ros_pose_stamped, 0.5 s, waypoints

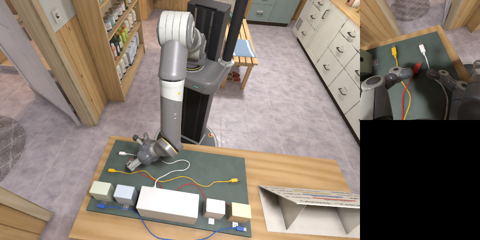R 566 -23 63, 13 -65 -75, -99 -8 -11, 30, tips 0 -28 158, 30 125 157, 0 25 160, -30 124 157. Base. Camera 850 355 886, -56 -28 -78, -49 87 4
pose: {position: {x: 0.5662, y: -0.0226, z: 0.0626}, orientation: {x: 0.672, y: -0.649, z: 0.293, w: 0.201}}
gripper: {position: 0.0299}
thumb: {thumb_x: 0.0000, thumb_y: -0.0278, thumb_z: 0.1581}
index: {index_x: 0.0303, index_y: 0.1246, index_z: 0.1569}
middle: {middle_x: 0.0000, middle_y: 0.0254, middle_z: 0.1605}
ring: {ring_x: -0.0303, ring_y: 0.1245, ring_z: 0.1570}
base: {forward: 0.0000, left: 0.0000, turn_left: 0.000}

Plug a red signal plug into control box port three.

pose: {position: {x: 0.5658, y: -0.0198, z: 0.0604}, orientation: {x: 0.540, y: -0.768, z: 0.242, w: 0.244}}
thumb: {thumb_x: 0.0000, thumb_y: -0.0282, thumb_z: 0.1581}
index: {index_x: 0.0303, index_y: 0.1248, index_z: 0.1567}
middle: {middle_x: 0.0000, middle_y: 0.0250, middle_z: 0.1603}
ring: {ring_x: -0.0303, ring_y: 0.1238, ring_z: 0.1577}
